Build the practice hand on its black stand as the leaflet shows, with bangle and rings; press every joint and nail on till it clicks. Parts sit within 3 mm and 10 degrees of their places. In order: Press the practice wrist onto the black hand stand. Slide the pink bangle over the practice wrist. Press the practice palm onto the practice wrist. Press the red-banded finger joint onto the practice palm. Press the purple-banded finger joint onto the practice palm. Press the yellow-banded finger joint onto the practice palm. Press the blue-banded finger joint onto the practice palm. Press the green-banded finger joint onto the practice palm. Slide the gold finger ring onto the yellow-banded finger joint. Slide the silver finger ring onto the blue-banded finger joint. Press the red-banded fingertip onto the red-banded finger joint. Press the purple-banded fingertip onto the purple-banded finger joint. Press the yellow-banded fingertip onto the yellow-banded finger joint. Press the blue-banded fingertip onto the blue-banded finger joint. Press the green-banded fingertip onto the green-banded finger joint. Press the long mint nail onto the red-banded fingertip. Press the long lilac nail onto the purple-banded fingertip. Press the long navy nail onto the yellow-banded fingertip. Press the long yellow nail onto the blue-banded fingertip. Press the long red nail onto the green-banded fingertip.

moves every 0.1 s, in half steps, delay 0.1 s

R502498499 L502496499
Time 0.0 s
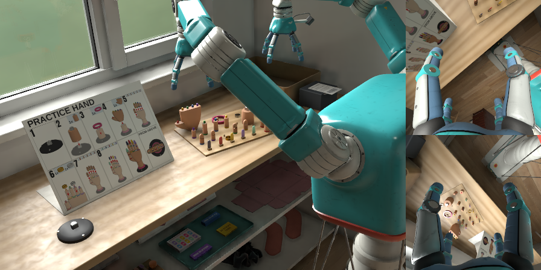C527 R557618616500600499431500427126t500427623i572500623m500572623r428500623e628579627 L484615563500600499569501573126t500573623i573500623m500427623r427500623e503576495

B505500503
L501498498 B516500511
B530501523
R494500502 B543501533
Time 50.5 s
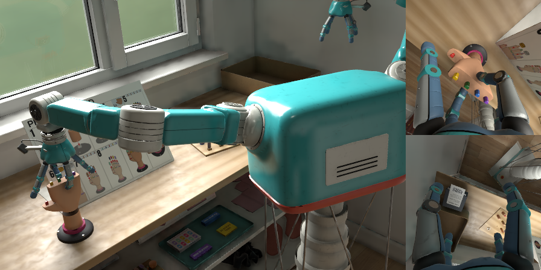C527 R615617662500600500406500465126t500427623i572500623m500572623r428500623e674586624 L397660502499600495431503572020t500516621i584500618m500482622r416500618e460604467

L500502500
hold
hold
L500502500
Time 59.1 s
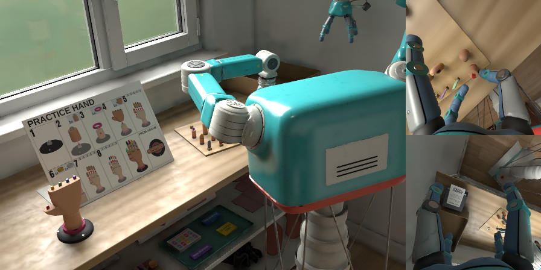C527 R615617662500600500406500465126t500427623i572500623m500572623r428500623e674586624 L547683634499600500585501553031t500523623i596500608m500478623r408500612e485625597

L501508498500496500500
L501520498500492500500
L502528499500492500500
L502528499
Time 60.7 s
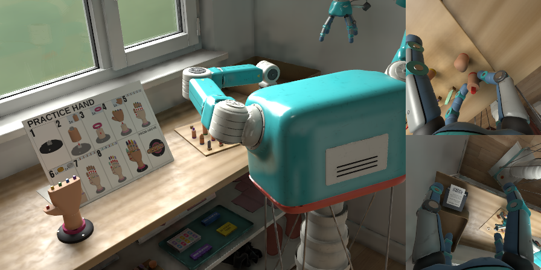C527 R615618662500600500406500465126t500427623i572500623m500572623r428500623e674586624 L547693634500600499582501558023t500518623i596500608m500482623r408500612e486631597

Lt500498500m500503500r496500496
Lt500494497i499500501m500509495r497500497
Lt500487493i495500504m500518489r499500499
Lt500483490i495500504m500524485r502500502
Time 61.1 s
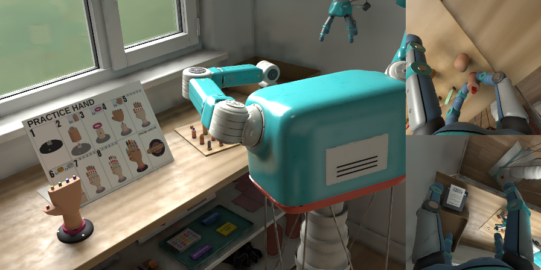C527 R615618662500600500406500465126t500427623i572500623m500572623r428500623e674586624 L547692634500600499582501558017t500515623i596500609m500485623r408500612e486631597

Lt500484491i495500504m500521487r504500503
L501490498t500483490i495500504m500523486r504500503
L501476498i495500504m500524485r504500503
L501468498i494500504r504500502
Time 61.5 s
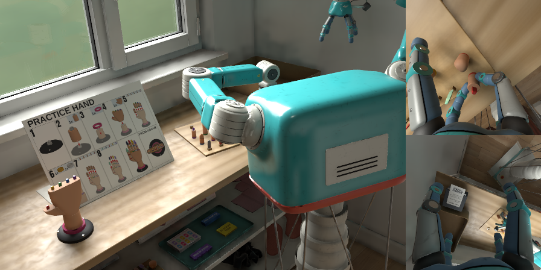C527 R615618662500600500406500465126t500427623i572500623m500572623r428500623e674586624 L547692634500600499582501558014t500514622i591500613m500486622r412500615e486630597

L499470498i494500504m500523485r502500502
L499478498i494500504m500523486r502500501
Lt500484490i494500503m500522486r504500502
L501494498i494500503r504500502
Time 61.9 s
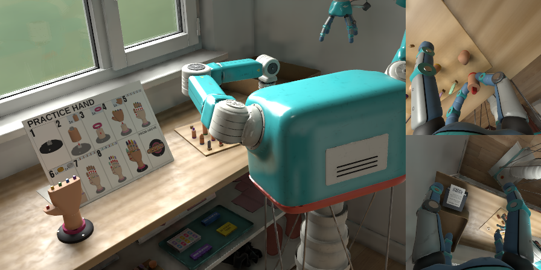C527 R615617662500600500406500465126t500427623i572500623m500572623r428500623e674586624 L547687634500600500582501558014t500514622i584500618m500486622r415500618e485627597

hold
Li495500502r504500502
L499492496502496499500
L494478493502490499500t500483490m500523485r504500502
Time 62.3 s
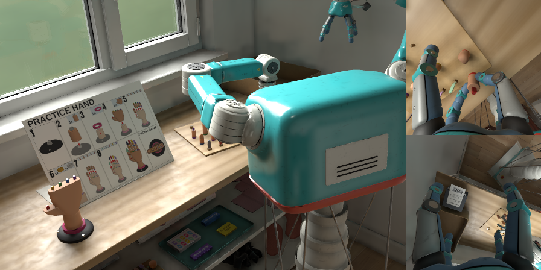C527 R615618662500600500406500465126t500427623i572500623m500572623r428500623e674586624 L547686634500600499582501558014t500514622i578500620m500486622r420500620e485627597

L480466481501482502500
L460458462501470502500
L441460446500458500500
L430466437500452500500
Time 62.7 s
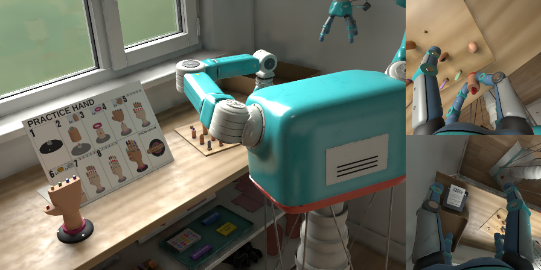C527 R615618662500600500406500465126t500427623i572500623m500572623r428500623e674586624 L542680629499600500572500569014t500514622i576500621m500486622r423500621e479623594

L426470432500450500500e421470450
L426474430501446502500
L423478428499442502500
L423480428498442501500
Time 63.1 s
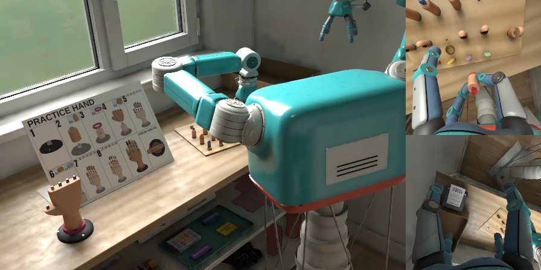C527 R615617662500600500406500465126t500427623i572500623m500572623r428500623e674586624 L526674615499600501541500591014t500514622i576500621m500486622r423500621e462617583

L422480431500440500500
L424480430501438502500
L424480430499436502500
L424480430499434502500
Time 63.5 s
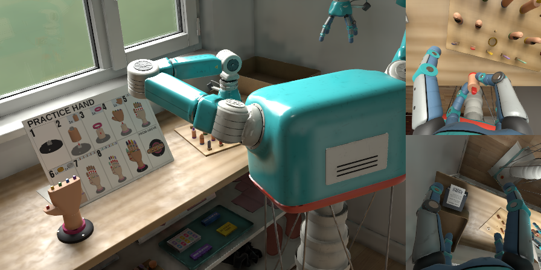C527 R615618662500600500406500465126t500427623i572500623m500572623r428500623e674586624 L509670600498600500496499600014t500514622i576500621m500486622r423500621e446613566

L424480430500434500500
L424480430500434500500
L424480430499434502500
L424478430499432502500
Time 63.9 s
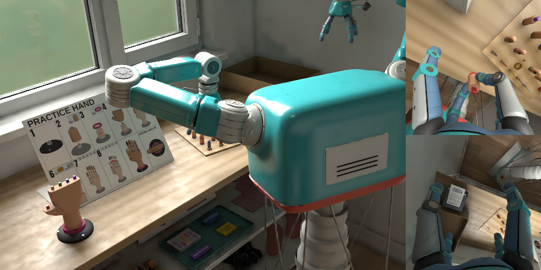C527 R615617662500600500406500465126t500427623i572500623m500572623r428500623e674586624 L492666585498600499448499586014t500514622i576500621m500486622r423500621e436609541

L426478430501432502500
L423480428501430502500
L424480430501432502500
L424480430501430502500
